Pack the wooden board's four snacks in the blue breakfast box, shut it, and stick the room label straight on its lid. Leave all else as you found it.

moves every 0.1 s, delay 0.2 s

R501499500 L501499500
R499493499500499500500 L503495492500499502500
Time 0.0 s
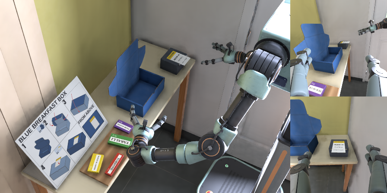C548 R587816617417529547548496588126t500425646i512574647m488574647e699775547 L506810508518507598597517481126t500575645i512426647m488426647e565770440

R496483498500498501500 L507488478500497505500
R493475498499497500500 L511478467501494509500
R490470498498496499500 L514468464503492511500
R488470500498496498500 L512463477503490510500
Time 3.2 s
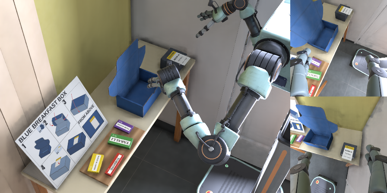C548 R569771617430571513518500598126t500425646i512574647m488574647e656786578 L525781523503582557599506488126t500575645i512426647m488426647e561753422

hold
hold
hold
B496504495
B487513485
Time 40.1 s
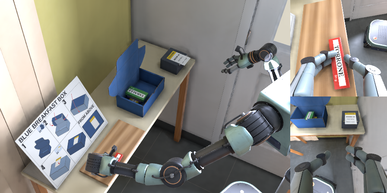C548 R604812587436571531544500590035t500473646i512525647m488525647e677827527 L469854472524582552580514441021t500520644i512489643m488476646e531792424

L501494500t500492498i500497501m500511498
L501482502t500495498i500496501m500510498
L503469507500499500500t500501500i500492502m500506499
L508466521500497500500t500503500i500491502m500504499
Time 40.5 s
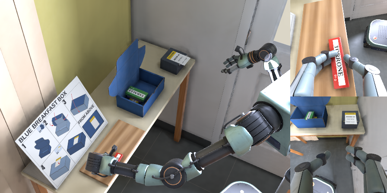C548 R604812587436571531544500590035t500473646i512525647m488525647e677828527 L469854472524582552580513441021t500520644i512489644m488475647e531792423

L512472536501495500500t500501500i500494502m500505499
L513480545501494500500t500498500m500505499
L513487548500494500500t500494499i500502500m500507498
L513489549500494500500t500493498i500504499
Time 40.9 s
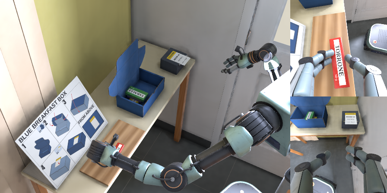C548 R604812587436571531544500590035t500473646i512525647m488525647e677828527 L471842481522582553582513445028t500523645i512481646m488476647e532791419

L514489549501494500500m500507498
L514489550501493500500t500495499i500502500
L514490549500493500500t500496499i500499500
L514489550500494500500t500497499m500507498
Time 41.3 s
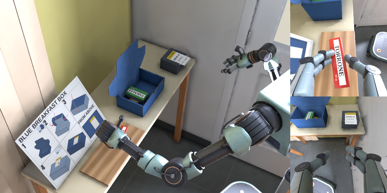C548 R604812587436571531544500590035t500473646i512525647m488525647e677827527 L476837502517582554587513453025t500522645i512483645m488476647e533797428

L514489549500494500500t500497499m500506498
L514490549501493500500m500505499
L514491548501493501500
L514492549500494501500t500496499m500505499
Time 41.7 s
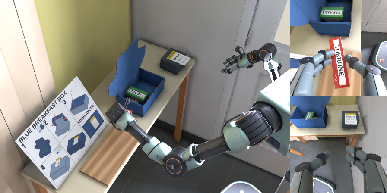C548 R604812587436571531544500590035t500473646i512525647m488525647e677827527 L481833523512582556591513461026t500523645i512482645m488477647e536802443

L514493550500494500500
L514495550500493500500
L514496550500493501500t500495499i500501500m500507498
L514496549500493501500
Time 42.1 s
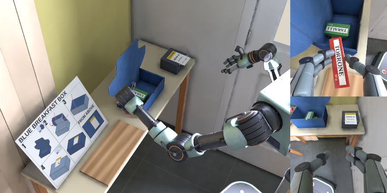C548 R604812587436571531544500590035t500473646i512525647m488525647e677827527 L487830545507582557595513470026t500523645i512482645m488476647e541803461

L514496548500494500500t500494498i500502500m500508498
L512497541500495500500
L510497534500495501500t500493498m500509498
L506498519t500494499m500508498
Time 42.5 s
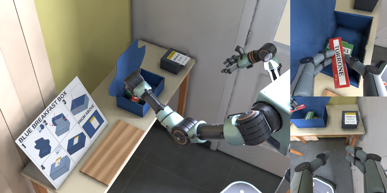C548 R604812588436571531544500590035t500473646i512525647m488525647e677827526 L492829566501582557597513480025t500522645i512483645m488476647e547800478

L503498506501499500500t500496499i500499500m500507498
Lt500498500i500498501m500506499
Lm500505499
hold
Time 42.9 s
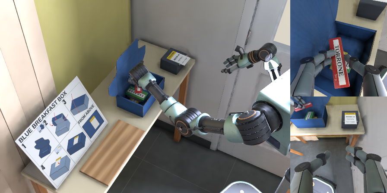C548 R604812588436571531544500590035t500473646i512525647m488525647e677828527 L495829576498582557598513484025t500522645i512484645m488476647e549797486

Lt500498499i500498500
L500506499t500499499m500504499
L498518500i500498500
L496528501
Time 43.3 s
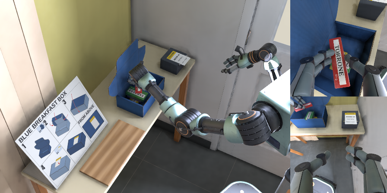C548 R604812588436571531544500590035t500473646i512525647m488525647e677828527 L494829576498582557598513484027t500523646i512482646m488476647e549797485

L496529501t500496499i500501500m500505499
L497526500t500495499m500506499
L499518500500499501500t500493498i500503499m500507498
L500511500t500495499i500501500
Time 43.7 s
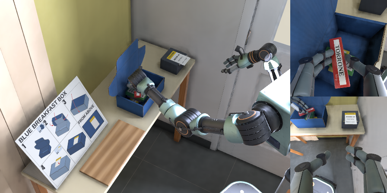C548 R604812588436571531544500590035t500473646i512525647m488525647e677828527 L493840576499582557598513484028t500523645i512480646m488477647e549797486

Lt500497499m500505498
Li500499500m500505499
hold
L501501499
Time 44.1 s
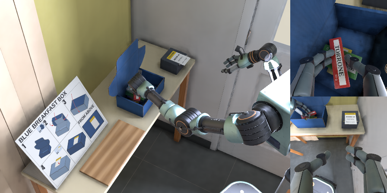C548 R604812587436571531544500590035t500473646i512525647m488525647e677827527 L492845577497582557598514485026t500522645i512482646m488477647e549796486

Lt500499500m500503499
L501500499t500499500m500499500
L501499499t500502500i500499500m500498500
Lt500503500i500497500m500497500
Lt500505500i500496500m500497500
Lt500508501i500491501m500495500
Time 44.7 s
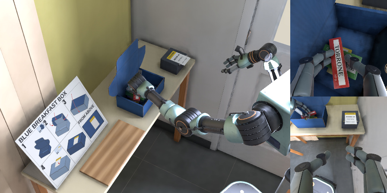C548 R604812588436571531544500590035t500473646i512525647m488525647e677828527 L492845577497582557598514485028t500523645i512481646m488474647e549796486

Lt500509501i500492501m500497500
Lt500508501
R497499501501497500500 L502496498t500507500i500497500
R490497506502491499500 L503487497t500506500i500498500
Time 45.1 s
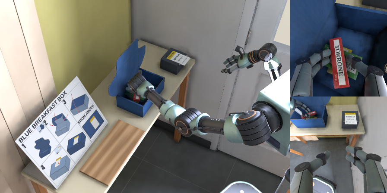C548 R604812587436571531544500590035t500473646i512525647m488525647e677827527 L492845577497582557598514485040t500529645i512473647m488470647e549796486

R484495510503486498500 L504478497500501500500t500502500
R481494512504484497500 L505474496500502500500t500498500
R480494512504483497500 L505473494500503501500t500496500
R479493512504482497500 L505471491500504501500
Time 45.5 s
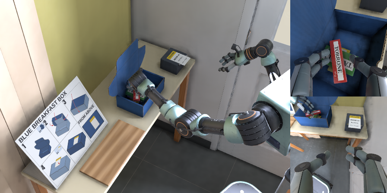C548 R599811590434571524530496595035t500473646i512525647m488525647e676826534 L493839576498582557598513484047t500534645i512471647m488470647e550797485

R480493511504482497500 L506471488500505501500
R479493512504482497500 L507471486500507501500
R479494512504482498500 L507472484500509501500
R479494512504482498500 L506471482501511502500
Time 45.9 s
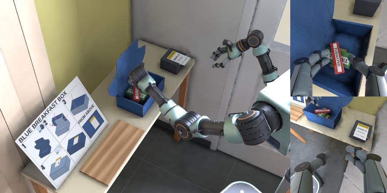C548 R590809596433573510504490599035t500473646i512525647m488525647e669822547 L495827572500582557596515478043t500531645i512471647m488470647e549799483

R480494512504483497500 L506472481500511502500
R479493511505483497500 L506471481500511502500
R479493511505483498500 L506473482500511502500
R479493512504482498500 L506475483500510502500
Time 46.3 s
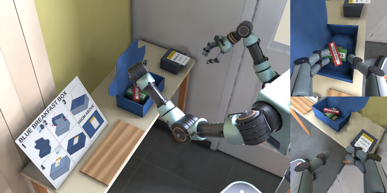C548 R580807601435576497477485596035t500473646i512525647m488525647e660815556 L498816564506582557591518464043t500531645i512471647m488470647e546799479

R480494512504483497500 L506478485500509502500
R479494512505483497500 L505479486500508501500
R480494511504484497500 L504485489500506501500
R481493510504485498500 L502492494
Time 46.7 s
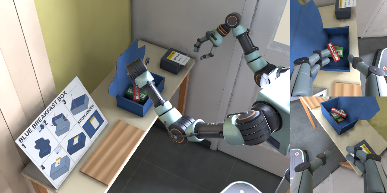C548 R571805606441579485452480586035t500473646i512525647m488525647e650805564 L500806558512582556584521451043t500531645i512471647m488470647e543798476

R487495507503489499500
R495497503502495499500
R500498500
hold
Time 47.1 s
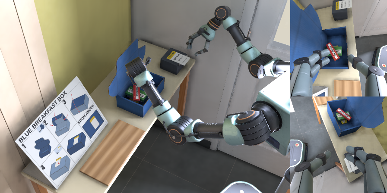C548 R564803610447582477436479573035t500473646i512525647m488525647e642793569 L501803556513582555582522448043t500531645i512471647m488470647e541797475

R501499499500500501500
hold
L501499500
B503500502
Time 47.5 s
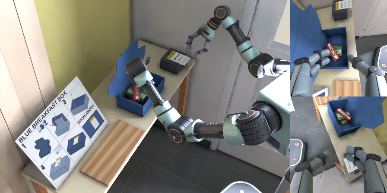C548 R564803610447582478435478573035t500473646i512525647m488525647e641792570 L501803555513582555582522448043t500531645i512471647m488470647e541796475

B511500510
B524499520
B537499530
B546499537
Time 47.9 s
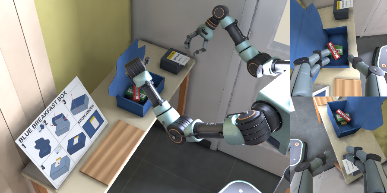C548 R560802610447582477434477572035t500473646i512525647m488525647e639792571 L498802554512582556583522449043t500531645i512471647m488470647e540796475

B551500542
B551500542
B547500539
B539499533
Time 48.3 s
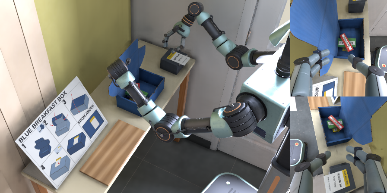C548 R530804615450582471426478564035t500473646i512525647m488525647e616792583 L475803553506582556589521459043t500531645i512471647m488470647e528796478

B528499524
B514500512
hold
hold
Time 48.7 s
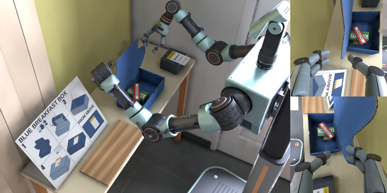C548 R507803614453582467421478557035t500473646i512525647m488525647e593793591 L458803548501582557592521467043t500531645i512471647m488470647e516797478

hold
hold
hold
hold
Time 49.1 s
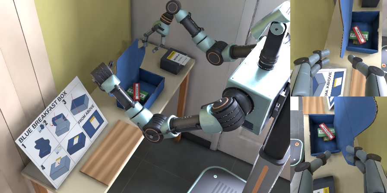C548 R508802613453582467421478557035t500473646i512525647m488525647e592793592 L459802547501582557592522467043t500531645i512471647m488470647e515797477

hold
hold
hold
R500499502
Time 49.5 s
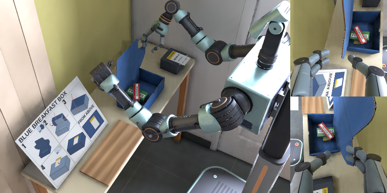C548 R508803614453582467421478557035t500473646i512525647m488525647e592792592 L458803548501582557592522467043t500531645i512471647m488470647e515796478

R496499514 L502499500500501500500
R492499527500501500500 L503499501501502500500
R490498532
R492498530
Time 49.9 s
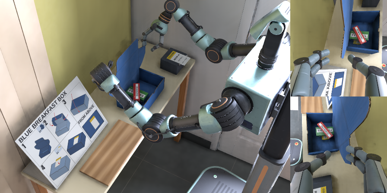C548 R506803618453582467421478557035t500473646i512525647m488525647e592791593 L459803547502582557592522466043t500531645i512471647m488470647e515796478

R496498517
R500498505501501500500
hold
hold
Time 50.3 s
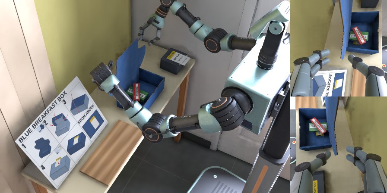C548 R503803628453582467421478558035t500473646i512525647m488525647e590780600 L459803548502582558591522466043t500531645i512471647m488470647e515797478

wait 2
R501499499
R500499499
hold
R501498499
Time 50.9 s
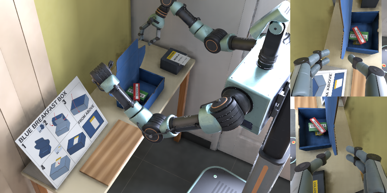C548 R503803628453582468422478558035t500473646i512525647m488525647e590780600 L459803548502582558591522466043t500531645i512471647m488470647e515797477

hold
hold
R499506495t500505500i500495500m500495500 L503506503t500495500i500505500m500506500
R496514491 L506513507
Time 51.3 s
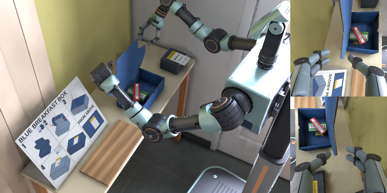C548 R503803628453582468422478558035t500473646i512525647m488525647e590780600 L459803548502582558591522466043t500531645i512471647m488470647e515797477

R495519489500499500500t500505500i500494500m500494500 L507519510t500495500i500505500m500506500
R495520488t500505500i500494500m500494500 L507520511t500495500i500505500m500506500
R495518488t500505500i500494500m500494500 L507518510t500495500i500505500m500506500
R497513491t500505500i500494500m500494500 L506513507t500495500i500505500m500506500
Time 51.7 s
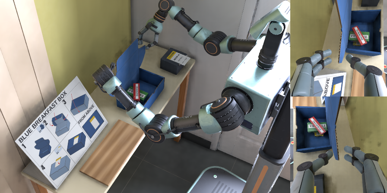C548 R500809625453582467421478558025t500478645i512520647m488520647e589782597 L461809551502582558591522466033t500526645i512476647m488476647e518799479

R499507495t500505500i500494500m500494500 L504507504t500495500i500505500m500506500
Rt500505500i500494500m500494500 Lt500495500i500505500m500506500
Rt500505500i500494500m500494500 Lt500495500i500505500m500506500
Rt500505500i500494500m500494500 L501499499500499500500t500495500i500505500m500506499
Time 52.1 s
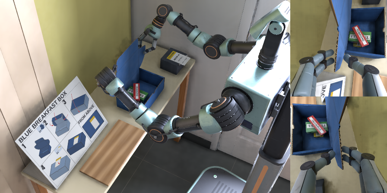C548 R499814622453582467421478558012t500484645i512513647m488513647e589785595 L462814554502582558591522466020t500519645i512481647m488483647e521802481

Rt500505500i500494500m500494500 Lt500495500i500505500m500506499
Rt500505500i500495500m500495500 Lt500495500i500505500m500506500
Rt500502499i500497499m500498499 Lt500495500i500505500m500505500
R502499499500501500500t500507497i500494497m500494497 L502499499500499500500t500495500i500505500m500505500
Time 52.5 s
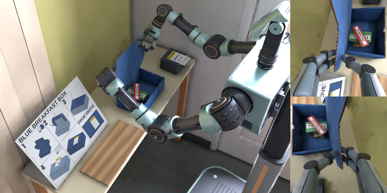C548 R499814622453582467421478558001t500489646i512507647m488507647e589785595 L462815554502582558592522466008t500513645i512487647m488490646e521802481

R504499497498507497500t500511494i500491495m500491495 L504498498498494497500t500495500i500505500m500502500
R507499495496512494500t500513493i500491495m500490495 L507498498497488494500t500501500i500505500m500501500
R508499494495515494500t500513493i500490495m500489495 L509498498497485492500t500496498i500503499m500506498
R507499494494516494500t500513494i500491496 L510499498498485491500t500491495i500505497m500510495
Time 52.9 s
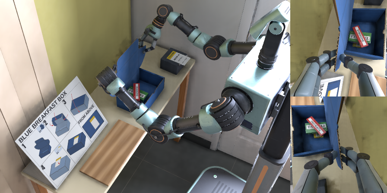C548 R499814621454583469425482563000t500490645i512506646m488506647e589786594 L463814553501583556594518472001t500510646i512492647m488492648e522802481

R507498493493515494500 L510499498498485491500t500486494i500507496m500513494
R506498492493515494500 L509499499499485491500t500487494
R505499491493515495500 L509498500500485491500m500513494
R504499490492515495500 L510498501501485491500m500514494
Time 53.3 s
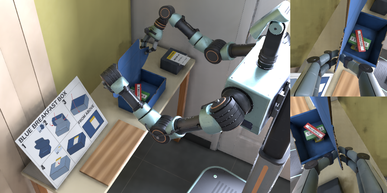C548 R502814619455585472440494580000t500491645i512505646m488507647e590790592 L466814552499585553600505494000t500508645i512494646m488492647e524804482

R504499490491515496500 L511499502502485491500
R503499489491515497500 L511499503502485491500
R502499489490515498500 L510499504503485491500
R501500489490515498500 L509499505504485491500
